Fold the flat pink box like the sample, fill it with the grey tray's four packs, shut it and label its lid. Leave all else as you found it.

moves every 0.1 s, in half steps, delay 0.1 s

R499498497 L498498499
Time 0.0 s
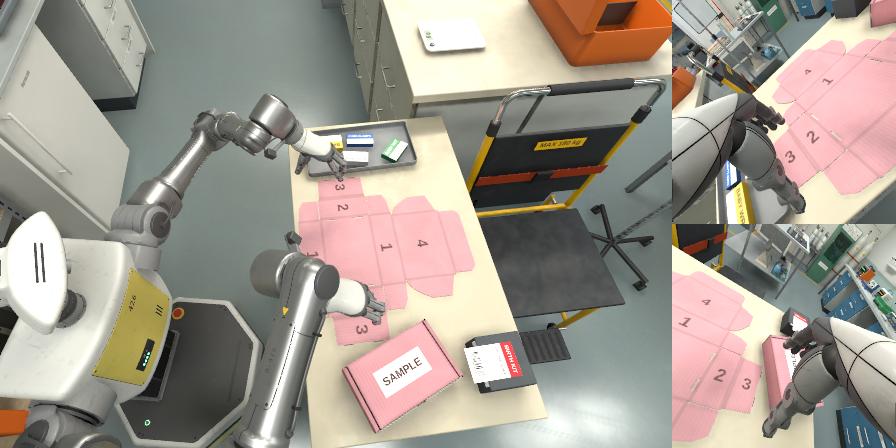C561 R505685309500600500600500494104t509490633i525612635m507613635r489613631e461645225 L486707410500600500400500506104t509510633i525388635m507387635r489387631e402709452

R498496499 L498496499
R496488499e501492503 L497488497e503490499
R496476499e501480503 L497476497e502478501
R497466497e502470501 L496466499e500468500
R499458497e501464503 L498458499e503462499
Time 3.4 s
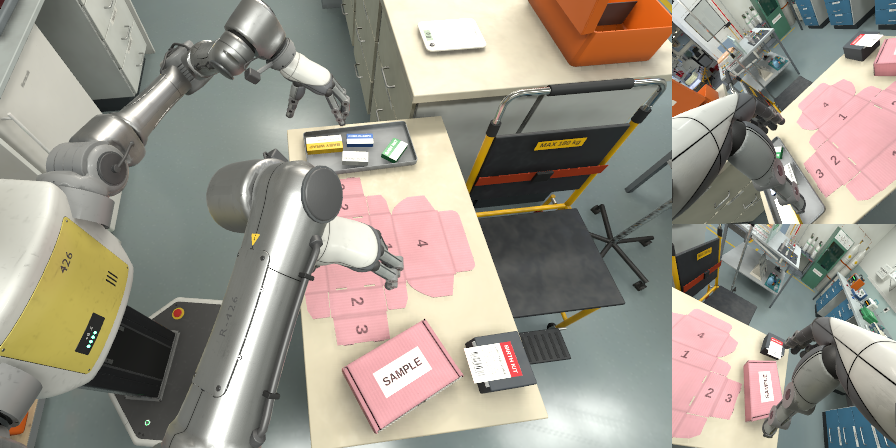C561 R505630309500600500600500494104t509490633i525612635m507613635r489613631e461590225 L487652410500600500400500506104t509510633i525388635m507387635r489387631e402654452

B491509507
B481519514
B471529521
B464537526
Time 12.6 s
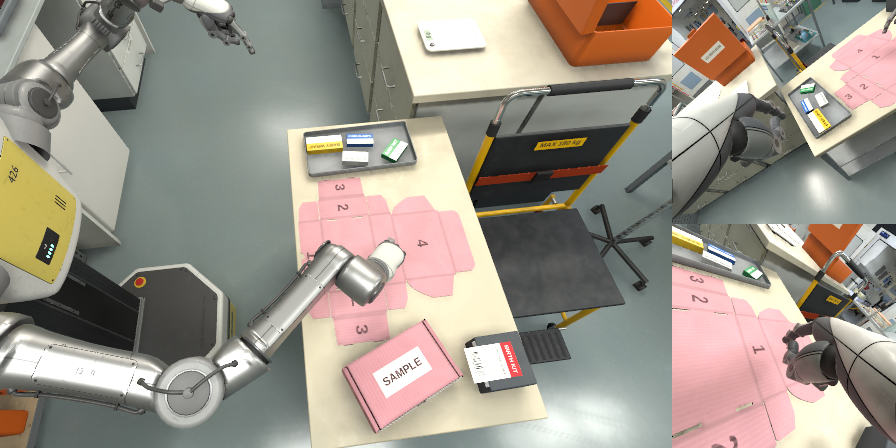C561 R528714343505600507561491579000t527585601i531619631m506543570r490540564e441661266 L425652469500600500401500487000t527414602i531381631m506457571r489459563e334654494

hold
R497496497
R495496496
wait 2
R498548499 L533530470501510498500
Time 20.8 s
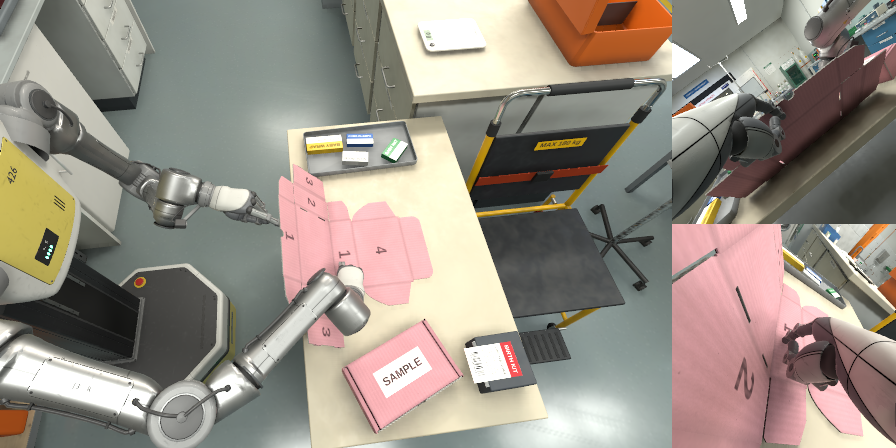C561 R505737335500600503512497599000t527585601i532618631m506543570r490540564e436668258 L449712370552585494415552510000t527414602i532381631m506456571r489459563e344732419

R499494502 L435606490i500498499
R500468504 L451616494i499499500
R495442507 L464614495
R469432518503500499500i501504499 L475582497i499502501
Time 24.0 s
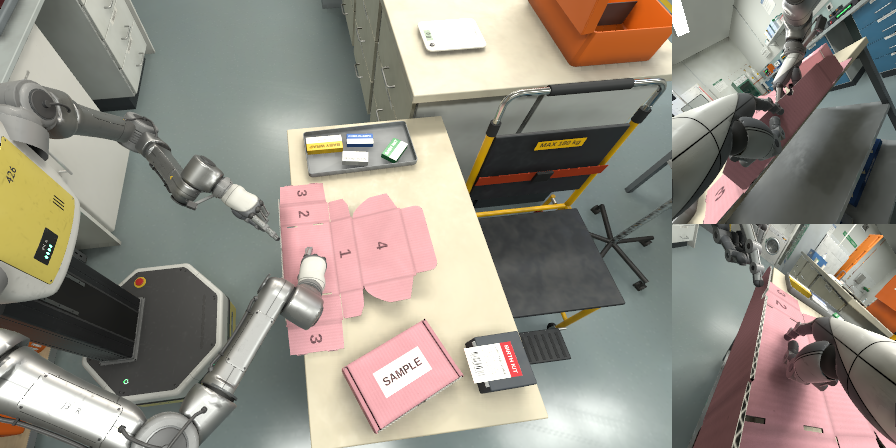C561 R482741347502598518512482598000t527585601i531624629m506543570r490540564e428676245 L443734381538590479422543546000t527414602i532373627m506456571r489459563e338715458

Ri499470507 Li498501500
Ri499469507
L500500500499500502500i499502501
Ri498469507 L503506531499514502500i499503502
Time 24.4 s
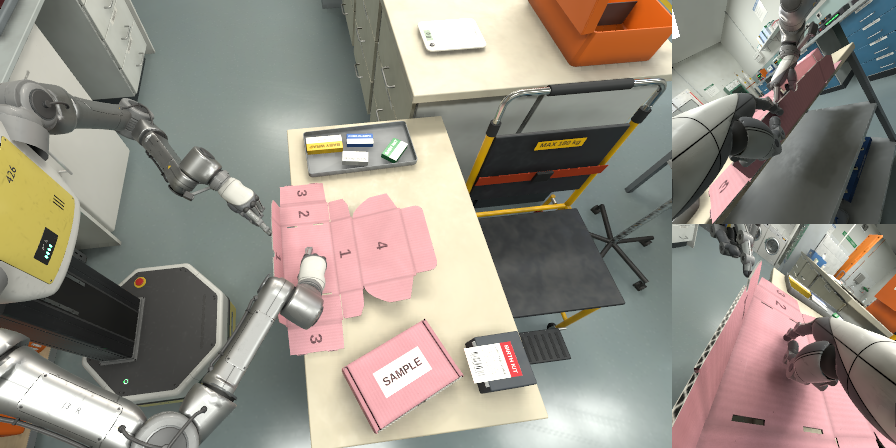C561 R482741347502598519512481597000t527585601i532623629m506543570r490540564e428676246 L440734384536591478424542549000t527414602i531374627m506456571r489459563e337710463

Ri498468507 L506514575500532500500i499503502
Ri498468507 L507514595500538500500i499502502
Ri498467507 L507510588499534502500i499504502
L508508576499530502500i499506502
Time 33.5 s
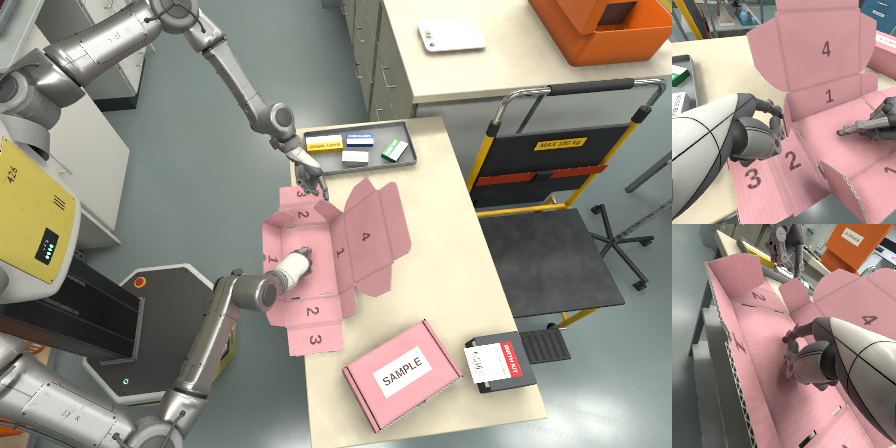C561 R473740348509599513559484579000t527585601i531619631m506543570r490540564e414696243 L473723398480579442403478503000t527414602i531379630m506456571r489459563e401625467

L510508435i501503501
L523516438
L533524446
Ri497473506 L534532462i500501501
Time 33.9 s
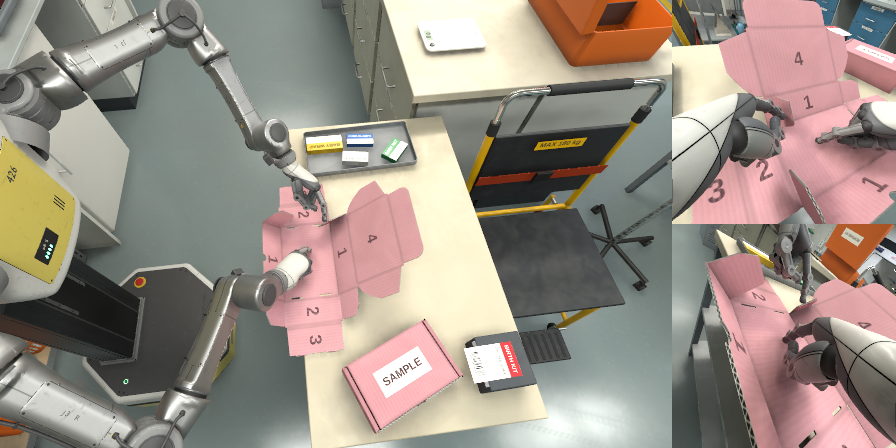C561 R473740348509599513559484579000t527585601i531619631m506543570r490540564e414696243 L475724385484578439402482504000t527414602i531382631m506456571r489459563e403633465

L529532475
L516514487
Ri496473505 L501488496i500499500
R496520494 L490452505i500498499
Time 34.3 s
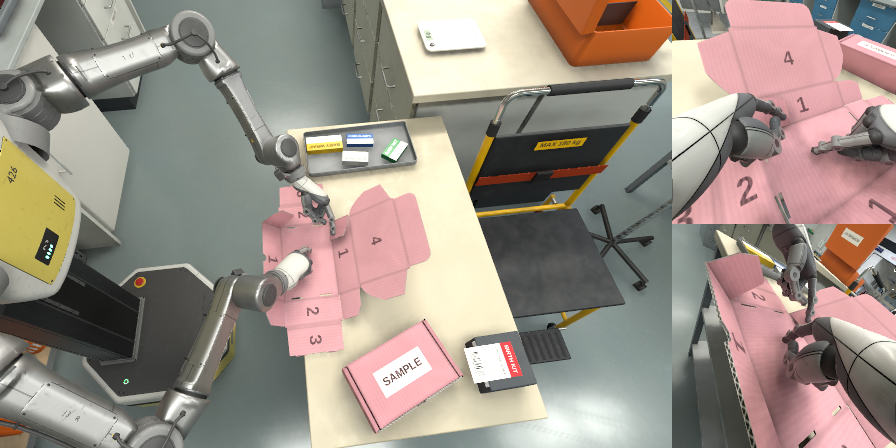C561 R473740348509599513559484579000t527585601i531619631m506543570r490540564e414696243 L480730379483578439402482504000t527414602i531384632m506456571r489459563e409638459

R498512495 L484426509501500498500
R501500498 L480418507505502498500
R504482501 L478426502513504501500
R506454502i497480504 L479448494521506501500
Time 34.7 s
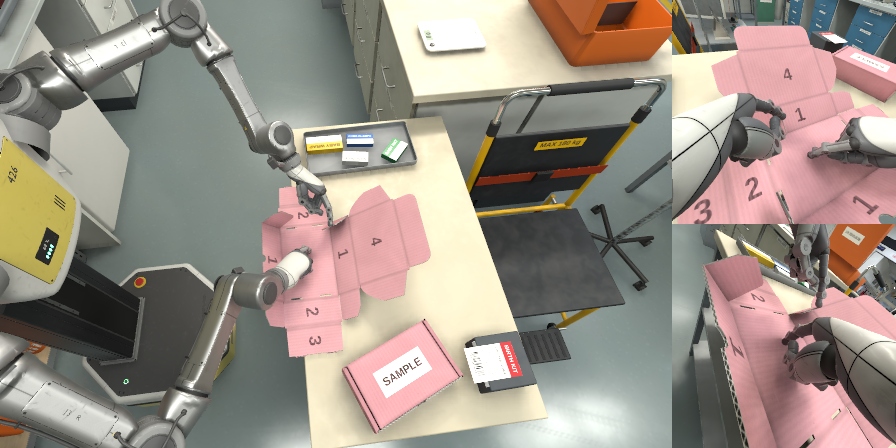C561 R473739349508599512560485579000t527585601i530613633m506543570r490540564e415695243 L478717381484579440401483504000t527414602i531382631m506456571r489459563e406626462

R504426500i498485502 L478470490528508500500
R504404495497502503500i501506500 L477486487533508498500
R506404483498506506500i502515498 L475498482539510498500
R521434444499514519500i502516497 L470512467546512496500e541428387
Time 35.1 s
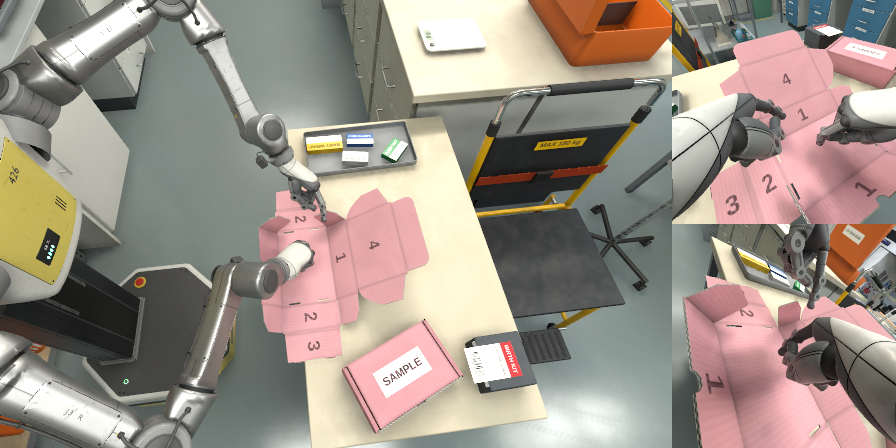C561 R474725349506599509561489579000t527584603i528595636m506543570r490540564e421687243 L473710380483588456402483505000t527414602i531382631m506456571r489459563e409606453

R541468402501524532500i502512497 L465526452552512494500e546452374
R552488379502530539500i502510497m500500499 L464552443550510493500e552500385
R553492377501534541500i501508497 L468572443543508493500e553548411
R554498386503538542500 L477586464526504495500e544596470
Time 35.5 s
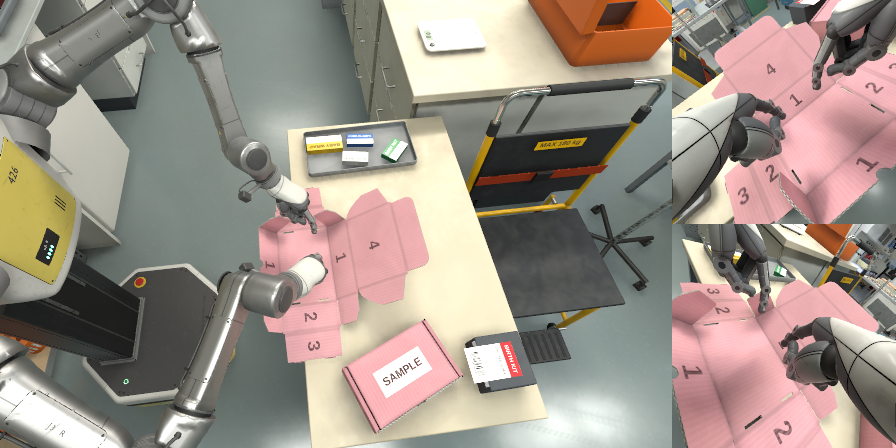C561 R481716331487599510573502568000t527585602i531614633m506543570r490540564e422676234 L467716373484598489401485507000t527414602i531382631m506456571r489459563e417597430

R552502402507542539500 L488588487510502497500e528620523
R543508431509546533500 L489572502e512612541
R536514456510550530500 L483550504500500500500e503582531
R533520470513554527500 L485530501e501550515
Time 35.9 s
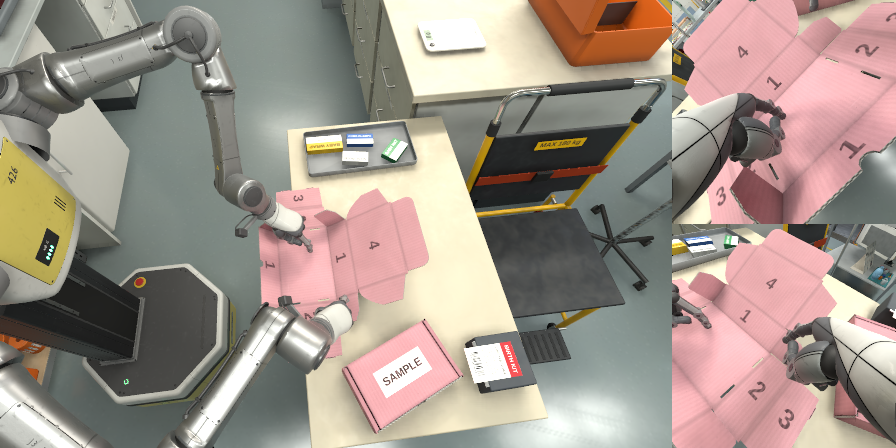C561 R492716311464591523587523544000t527585602i531619631m506543570r490540564e421670228 L464734369486599501401486507000t527414602i531382631m506456571r489459563e423617430

R533520476514554525500 L489526502
R522516487509536516500
hold
Li501505502
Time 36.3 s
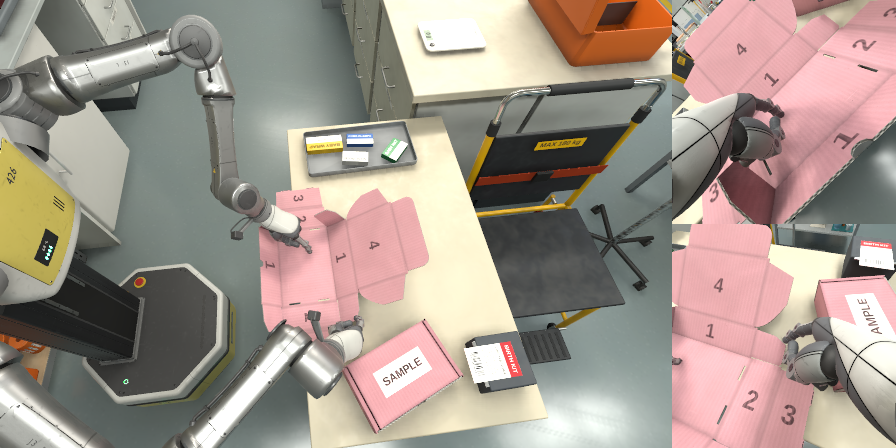C561 R498720306461580545592536515000t527585602i531619631m506543570r490540564e420673229 L463736368491600500401491507000t527414602i531378630m506456571r489459563e423624434

R499500502 Li501506502
Li501506503
Li501506503
R501500503 Li501507503
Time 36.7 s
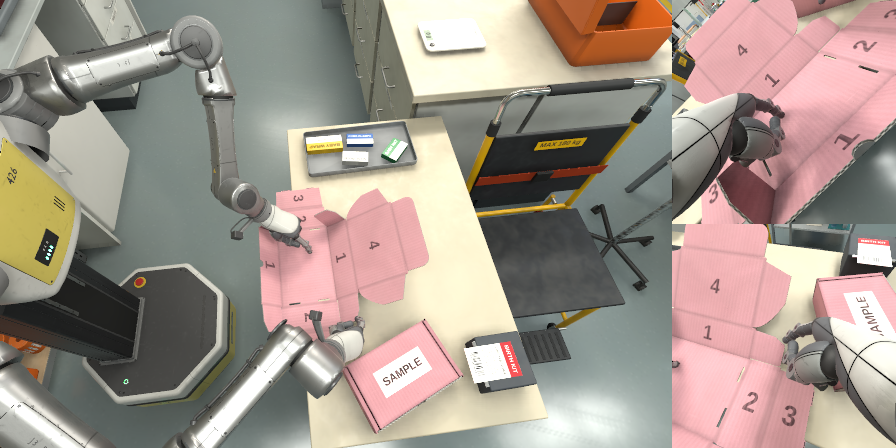C561 R498720306461581545592536515000t527585602i531619631m506543570r490540564e420673229 L463736368491600500401491507000t527414602i531379630m506456571r489459563e423624435

R503502503
hold
Li501507502
Li501508503
hold
R505520504498506499500
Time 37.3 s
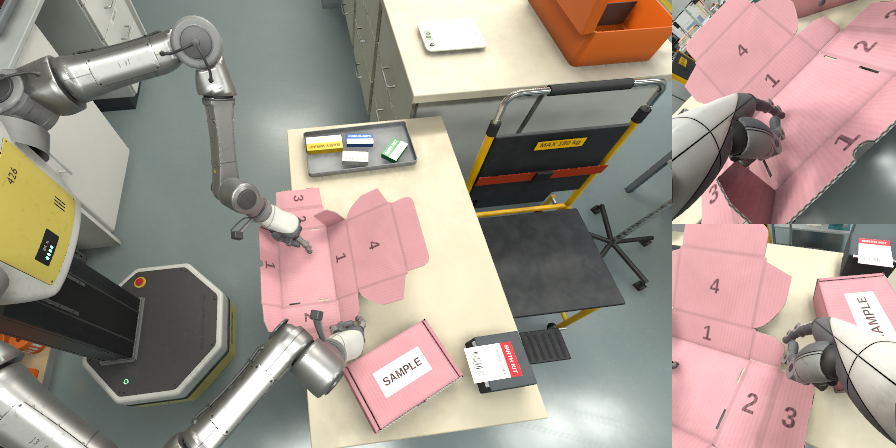C561 R498720306461581544592536515000t527585602i531619631m506543570r490540564e420674229 L463736368491600500401491507000t527414602i531380630m506456571r489459563e423625435

R514558508497514497500e497526518 Li501509503
R512568519500514496500e497534525
R497542535
R477506532501500496500 Li501509503
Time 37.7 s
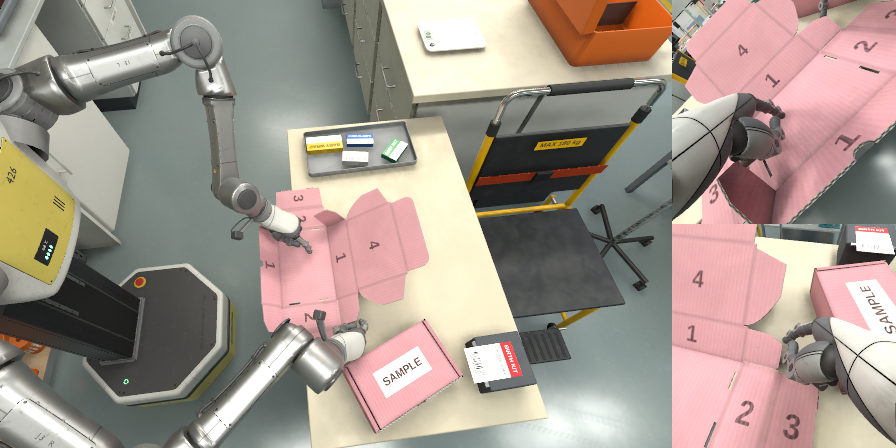C561 R500731309466582547594535508000t527585602i531619631m506543570r490540564e420679233 L463735368491600500401491507000t527414602i531380631m506456571r489459563e423624435

R458480510505494493500 L490520503
R447468493510490491500
R442470495512486492500 Li501510503
R443476508514482490500
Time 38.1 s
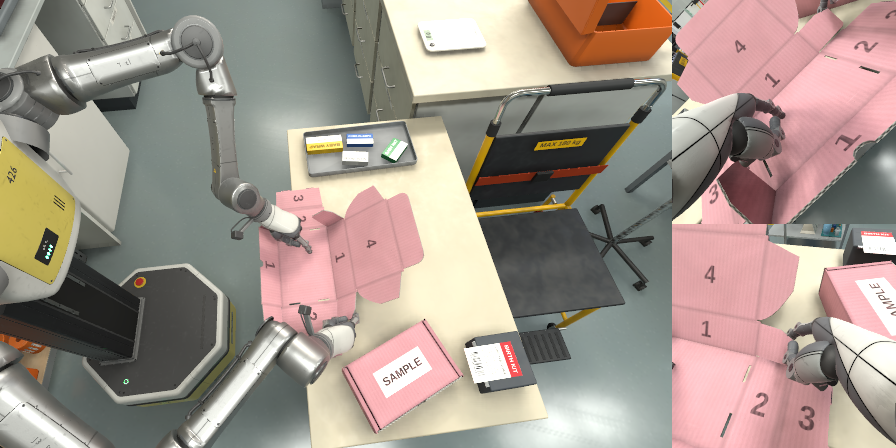C561 R493727311468582548595530512000t527585602i531622629m506543570r490540564e415680227 L463736368491600500401492507000t527414602i531380631m506456571r489459563e423624435

R445484526517478489500i500496502
R456492543517478489500 Li501511503
R474498557513486494500i501496502
R492508561507492498500i501496502 Li501512504
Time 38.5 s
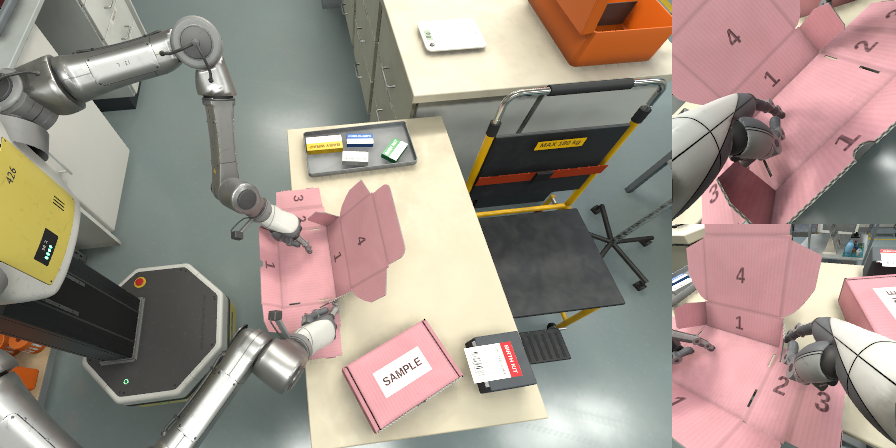C561 R482723318468579553594518529000t527585602i530619631m506543570r490540564e409683223 L463736368491600500401491506000t527414602i531380630m506456571r489459563e423624435

R506516564i501497501
R515526557
R522534549 Li500513504
R521532534i501501500
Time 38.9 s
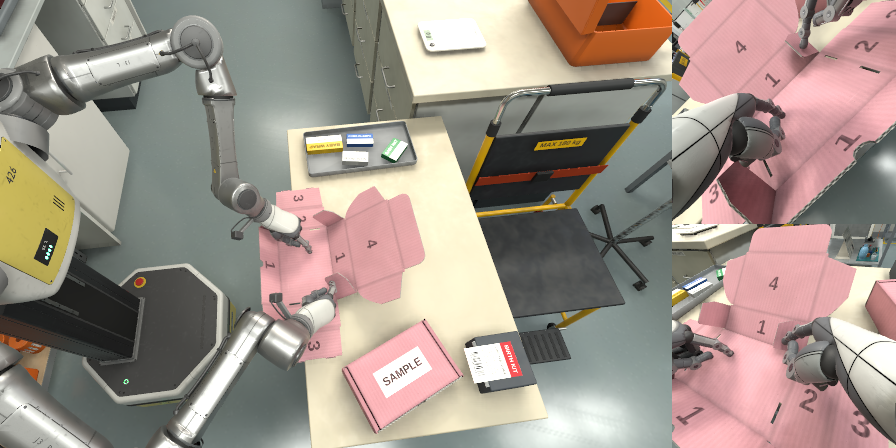C561 R483728330467577554593518532000t527585602i531616632m506543570r490540564e414688233 L463736369491600500401491507000t527414602i532380630m506456571r489459563e423624435

R511518517i501502499
R501486503i500502499 Li500513504
R492450493
R488426487i499503499 Li500513504
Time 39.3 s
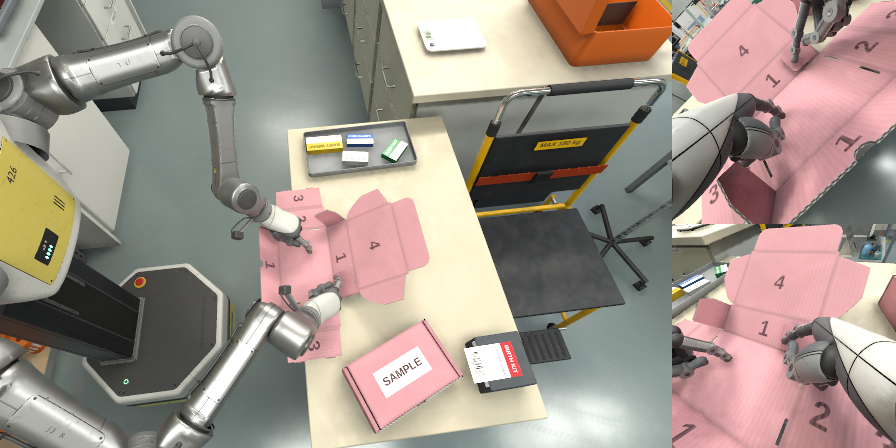C561 R485728333467577554593518532000t527585602i532617632m506543570r490540564e415688234 L463736369492600500401492507000t527414602i531380631m506456571r489459563e423624435

R485418484501498498500e508458469
R482430469497492490500i500501500 Li500514504
R475452448493482480500
R468474426489472468500
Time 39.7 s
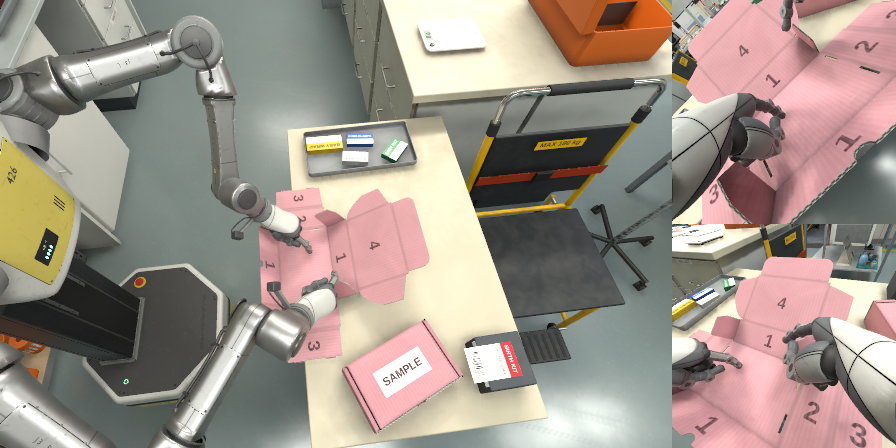C561 R482714329469579553593515533000t527585602i531619631m506543570r490540564e415681228 L463736369491600500401492507000t527414602i531380631m506456571r489459563e423624435

R463494407486462458500
R459508399484458451500 Li500514505
R455516399487456450500
R453528405491456452500 Li500515505
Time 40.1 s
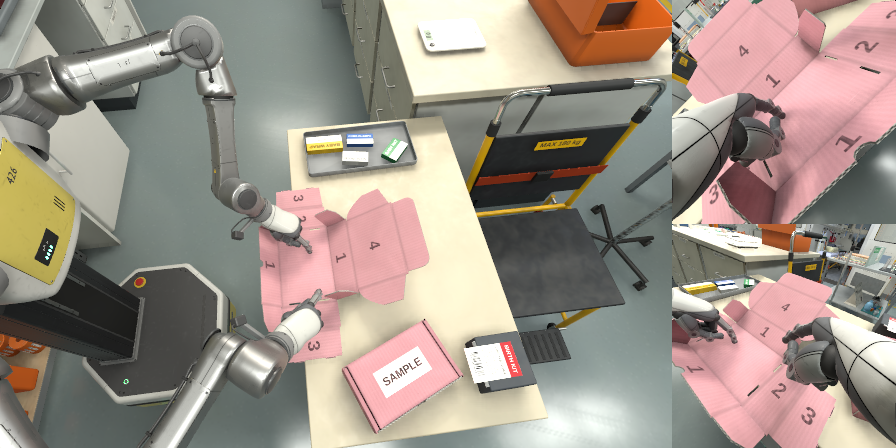C561 R476712310483591538583492555000t527585602i531619631m506543570r490540564e403673211 L463735368491600500401491507000t527414602i531381631m506456571r489459563e423624435

R448546416498454454500 Li500514504
R447560426504454456500
R449562436507458460500e434502471
R456554447506464466500e432546487
